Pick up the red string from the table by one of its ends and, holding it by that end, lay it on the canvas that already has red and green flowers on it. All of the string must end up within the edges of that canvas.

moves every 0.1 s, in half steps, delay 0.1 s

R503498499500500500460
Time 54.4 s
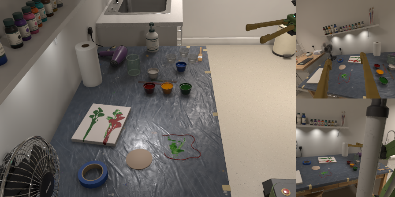C537 R588615491403515483482499598096e763548433

R502498494500498500460
R497500482503496499460
R488502465505494497460
R482504446508490494460
R473506428513486494460
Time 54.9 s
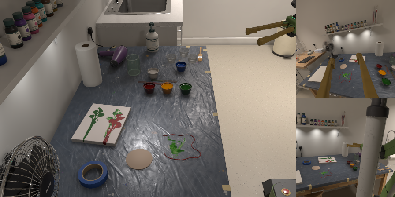C537 R586616485404517480479497598069e764547435

R463506412515482492460
R453504405516478490466
R448504409516476489500
R441504411518474489500
R435504416521472488500
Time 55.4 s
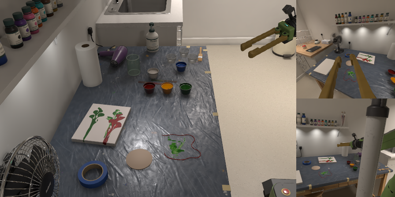C537 R573618462411530467461486591024e762545446

R431508423521472488500
R428512430519470487500
R427516438521470486500
R428522449521470486500
R430526456521472488500
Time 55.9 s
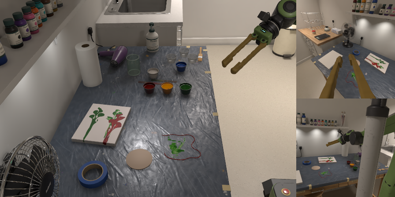C537 R554622443426548453437475574022e739540456

R431532465521472488500
R432538471521472488500
R432544478521472486500
R433550485521472486500
R438554490521472488500
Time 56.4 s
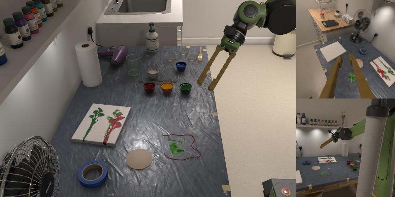C537 R534633434446566447417472549022e708540459

R438560497523472488500
R440566504523474488500
R444570511521474488500
R444578516521472486500
R450584519521474486500
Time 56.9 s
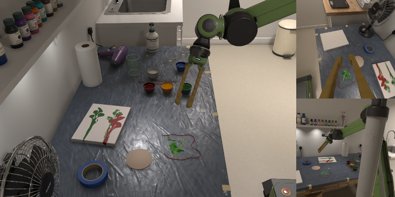C537 R517652435469581451405475520022e677548460

R455586523523474488500
R458588526522474490500
R461592529521474488500
R469592530521476488500
R476594530520476490500
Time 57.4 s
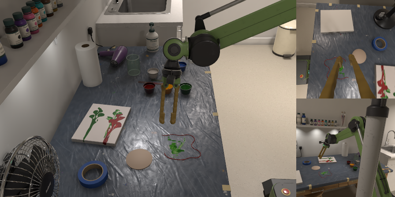C537 R505677442490592463401486491022e649564461

R485590527518478491500
R492584525516480490500
R500572519515484492500
R506556515513488494500
R510538509508490496500
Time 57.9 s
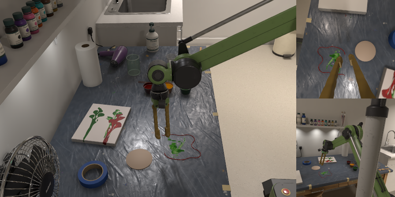C537 R502700448504597477404497472022e632580460

R509526505505492497500
R508514502
hold
R502498501
hold
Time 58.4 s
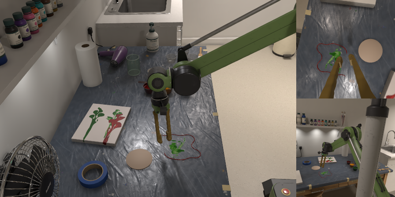C537 R503706449506598480405499468022e630583460

hold
hold
hold
R502494501
hold
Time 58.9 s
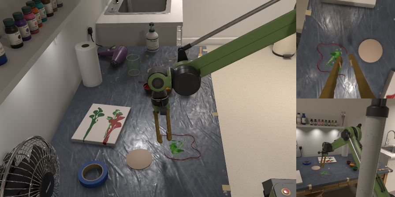C537 R503706449506598480405500468022e630583460

hold
R503498499
hold
R503498499502500501500
R502506494504500501500
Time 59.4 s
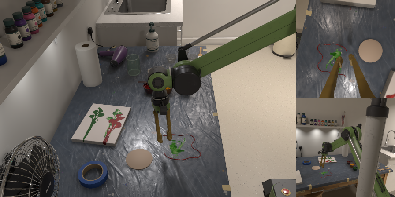C537 R503705449506598480405500468022e630582460

R502516488506500502500
R499530483511500504500
R500538479515500505500
R502542480517502506500
R502540486515502505500
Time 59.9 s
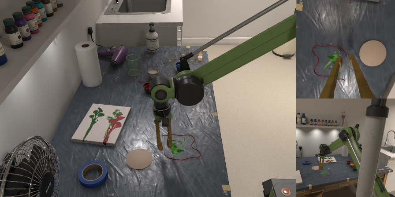C537 R503713445503599489405500468022e629584456

R501532492511500504500
R501524496
R503518499502500501500
R501512498
hold
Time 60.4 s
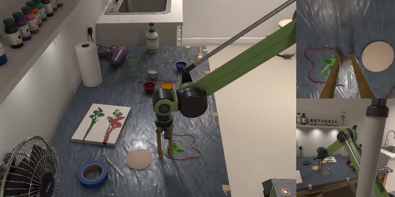C537 R504721444501600497405500468022e627586453

hold
R501502498500500500490
R501500498500500500490
R501500498500500500490
R503500499500500500481
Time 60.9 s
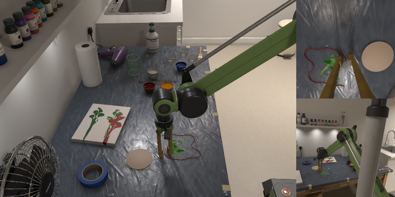C537 R503721444501600497405500468016e627586452

hold
R502500501
hold
hold
R503488505
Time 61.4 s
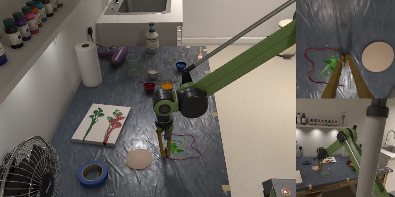C537 R504721444501600497405500468000e627586452

R506478513500502500500
R514474534500508500500
R520476555500512500500
R523482573498512499500
R522488581500514500500
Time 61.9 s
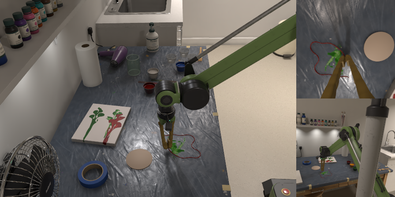C537 R507716453501600497403500474000e630582456

R519496584500514500500
R517500577500512500500
R512506567500512500500
R505508554502510501500
R503510535
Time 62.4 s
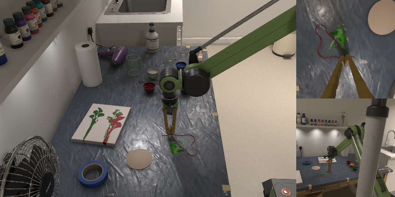C537 R511717473500600496401500486000e633579465

R502512520500502500500
hold
hold
hold
hold
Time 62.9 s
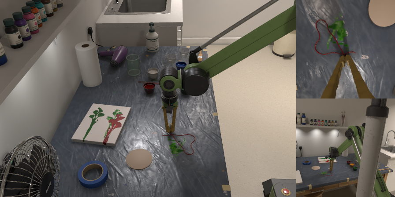C537 R511719477500600496401500488000e632581467

R500498500502500501532
hold
R503498499500500500500
hold
hold
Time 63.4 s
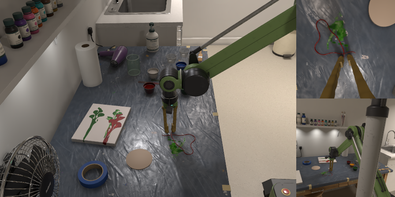C537 R511719477500600497401500488011e632581467

hold
hold
hold
hold
R502504501
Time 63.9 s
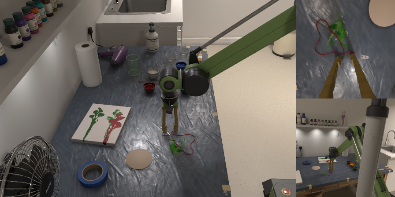C537 R511719477500600497401500488032e632581467

R504508501
R504506499
R504500499
hold
hold
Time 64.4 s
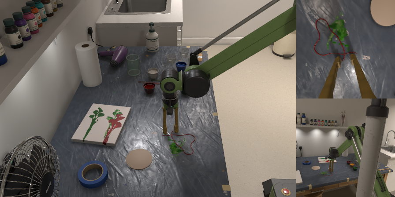C537 R511721477500600497401500488032e631581467

R500496500500500500468
hold
R502498501
hold
hold
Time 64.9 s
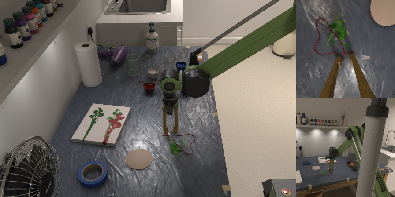C537 R511721477500600497401500488022e631581467

hold
hold
hold
hold
hold
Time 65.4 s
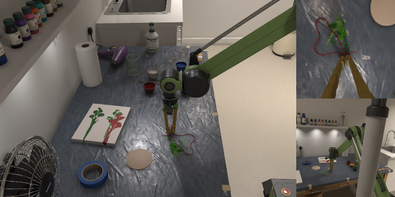C537 R511721477500600497401500488000e631581467

hold
hold
R501488498
R503478499
R503460499497504503500
